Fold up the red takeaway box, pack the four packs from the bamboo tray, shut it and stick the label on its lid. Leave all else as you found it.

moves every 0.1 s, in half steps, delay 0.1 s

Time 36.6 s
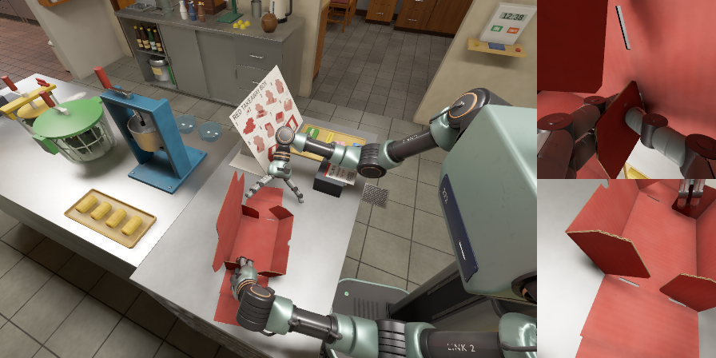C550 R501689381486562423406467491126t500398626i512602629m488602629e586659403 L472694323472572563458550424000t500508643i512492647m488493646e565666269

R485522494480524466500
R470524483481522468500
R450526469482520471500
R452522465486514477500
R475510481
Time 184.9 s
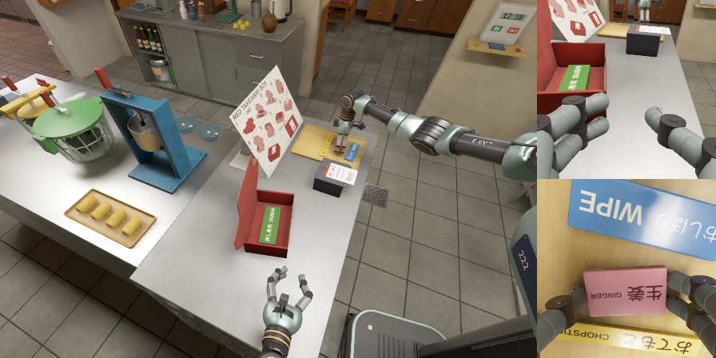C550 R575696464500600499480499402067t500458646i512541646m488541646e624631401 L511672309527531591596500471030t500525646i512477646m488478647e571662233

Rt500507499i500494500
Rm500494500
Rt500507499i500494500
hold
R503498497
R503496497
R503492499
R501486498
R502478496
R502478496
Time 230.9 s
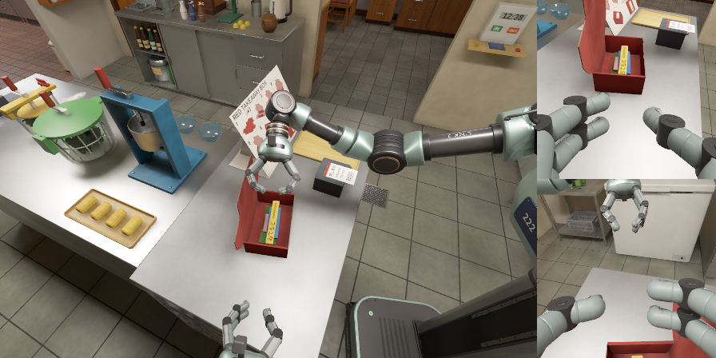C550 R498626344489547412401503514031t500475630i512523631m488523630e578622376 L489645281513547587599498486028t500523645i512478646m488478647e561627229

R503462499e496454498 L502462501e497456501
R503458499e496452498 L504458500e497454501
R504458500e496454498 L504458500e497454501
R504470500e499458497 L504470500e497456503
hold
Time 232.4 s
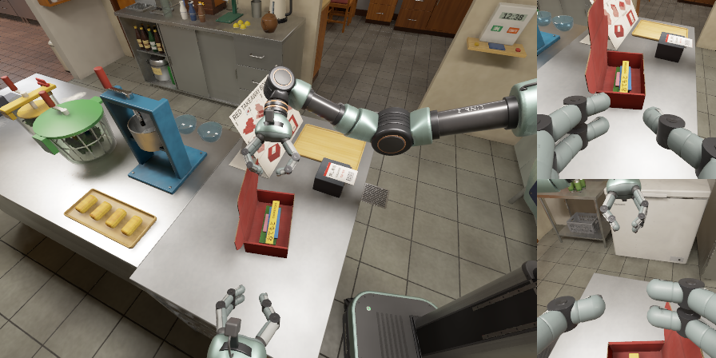C550 R496614350489547413401502514031t500475630i512523631m488523630e576609384 L487634288514546588599498486028t500523645i512478646m488478647e558614238

B526444496
B526444496
B524447496
B520456497
B516465497
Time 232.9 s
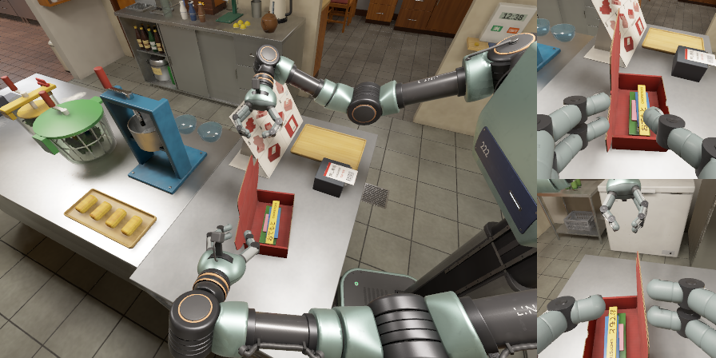C550 R487615383488547412401503516031t500475630i512523631m488523630e569609415 L478634320515547587599498484028t500523645i512478646m488478647e549614269

B510479498
B504492499
hold
hold
hold
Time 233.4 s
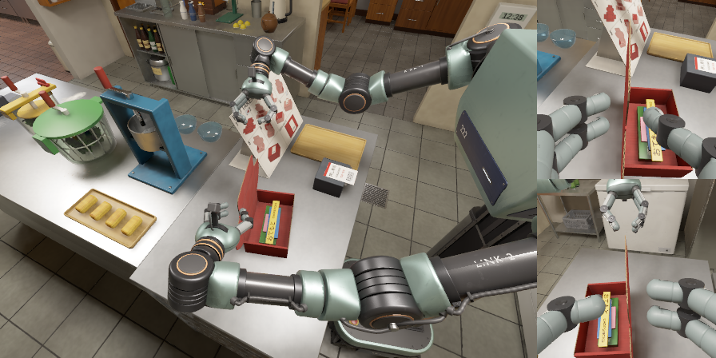C550 R484614397487547413401503516031t500475630i512523631m488523630e566610427 L474634335516547587599498484028t500523645i512478646m488478647e545614280

hold
hold
hold
hold
hold
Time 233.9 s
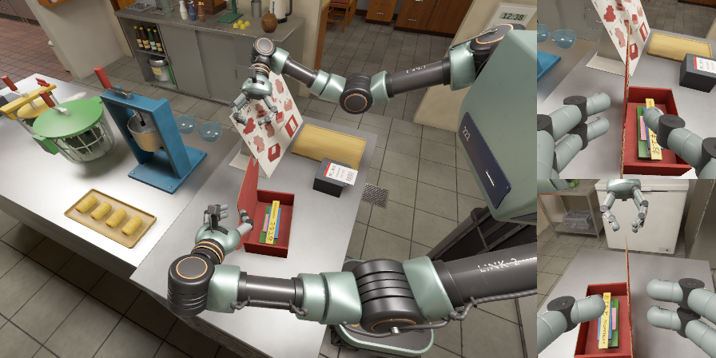C550 R484614397487547413401503516031t500475630i512523631m488523630e566609427 L474634335516547587599498484028t500523645i512478646m488478647e545614280

hold
hold
Rt500498502i500502502m500502502
Rt500488511i500513510m500513511
Rt500471517i500531516m500531517
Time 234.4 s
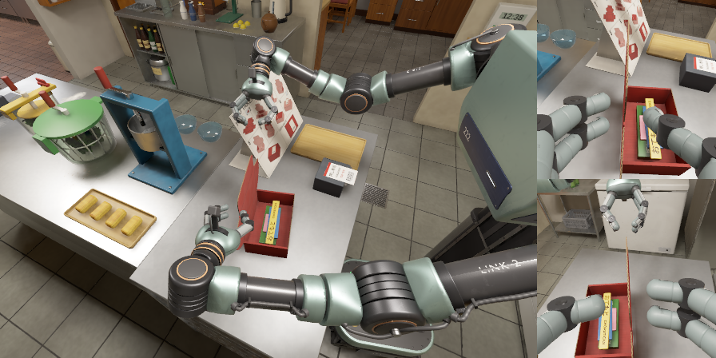C550 R484614396487547413401503516032t500475630i512524631m488524631e566609427 L474634334515547587599498484028t500523645i512478646m488478647e545614280

Rt500461514i500539514m500539514
Rt500465507i500535507m500534507
Ri500520501
Rt500487498i500512499m500513499
Ri500506499
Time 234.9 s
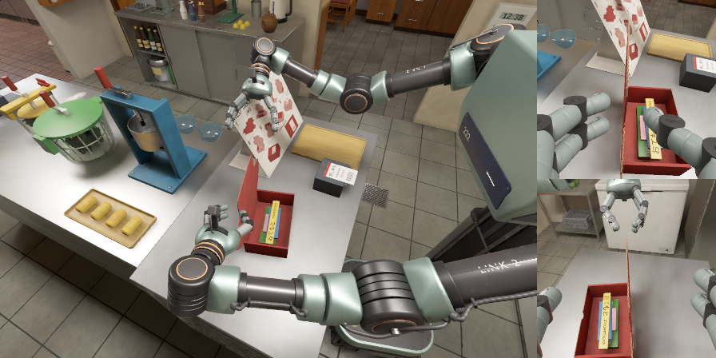C550 R484614396487547413401503516120t500431647i512568648m488568648e566609427 L474634334515547587599498484028t500523645i512478646m488478647e545614280

Rm500504499
R503504499t500508499i500491499m500491499
R503514499t500512500i500488500m500488500
R504522500t500512500m500489500
R504524500t500509499i500490499m500490499
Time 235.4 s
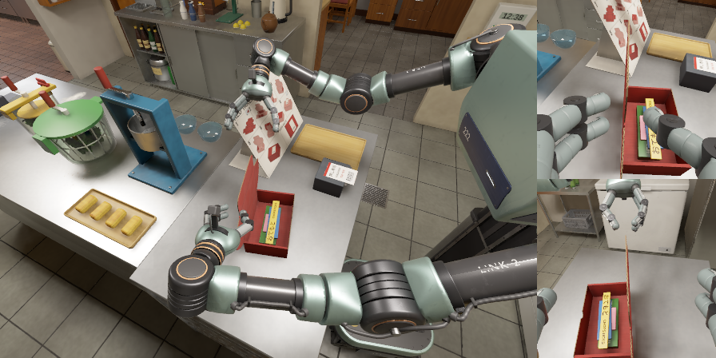C550 R484616396487547413401503516116t500432646i512565647m488566647e566610426 L474634334516547587599498484028t500523645i512478646m488478647e545614280

R503524499t500507500i500489500m500489500
R503522499t500506500i500489500m500489500
R503522499t500506500i500488500m500488500
R504524500t500507500i500488500m500489500 L503496499
R504524500t500507500i500489500m500489500
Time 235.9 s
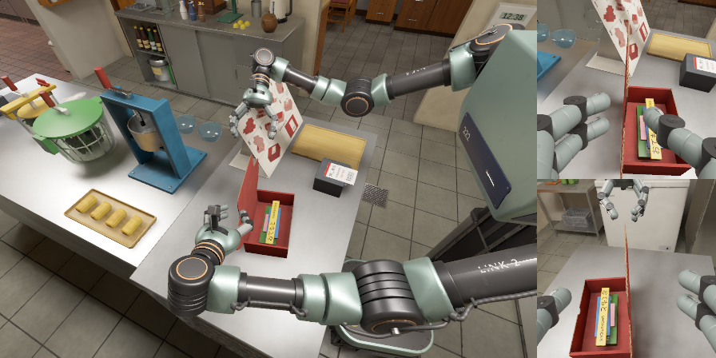C550 R484623396487547413401503516090t500444646i512550647m488551647e567612426 L474634334515547587599498484028t500523645i512478646m488478647e545614280

R502524501t500508500i500488500m500488500
R502524501501500503500t500508500i500488500m500488500
R503524499t500509500i500488500m500488500 L502498501
R504524500t500509500i500488500m500488500
R504522500t500509500i500489500m500488500
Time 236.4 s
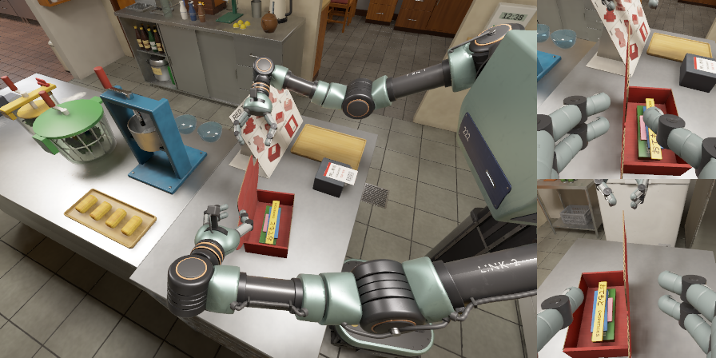C550 R484630397487547413401502516062t500455646i512533647m488534647e568613426 L474634334515547587599498484028t500523645i512478646m488478647e545613280

R503516499t500512500i500494500m500494500
R503508499t500512500i500495500m500495500
Rt500512500
Rt500502499i500497499m500496499
Rt500504499i500495499m500495499
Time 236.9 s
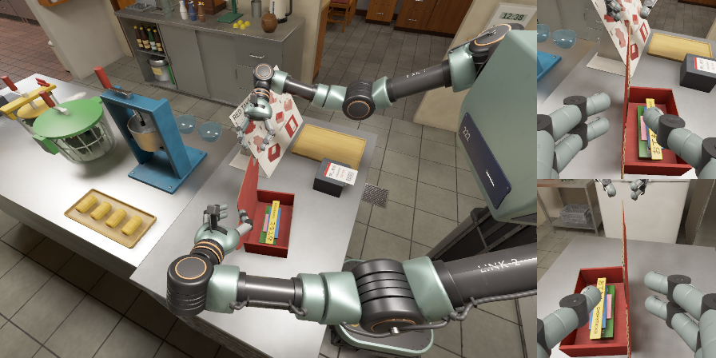C550 R484634396487547413401502516035t500471646i512523647m488523647e569614425 L474634334515547587599498484028t500523645i512478646m488478647e545613281

Rt500501500i500499500m500499500
Rt500506499i500498499m500498499
R504494502t500506499i500498499m500498499 L504496500
Rt500501500i500501500m500501500
Rt500500501i500503501m500503501 L504498500
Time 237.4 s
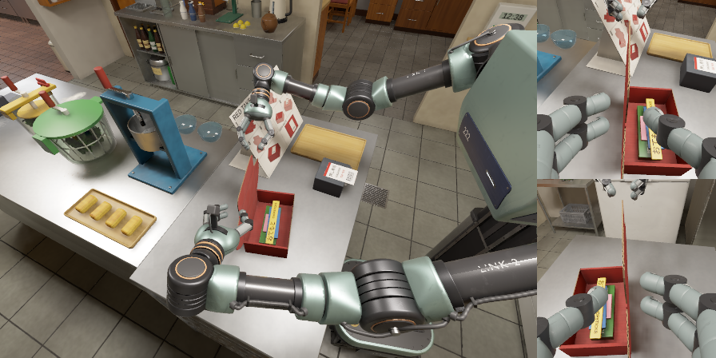C550 R484634397487547413401502516026t500477645i512519646m488519646e569614426 L474633334515547587599498484028t500523645i512478646m488478647e545613281

hold
hold
R503504486t500504500i500496500m500496500 L507504514t500497500i500504500m500504500
R502512473t500505500m500495500 L511510526501500503500t500496500i500505500m500505500
R501514470t500505500i500495500m500495500 L511512531m500505500
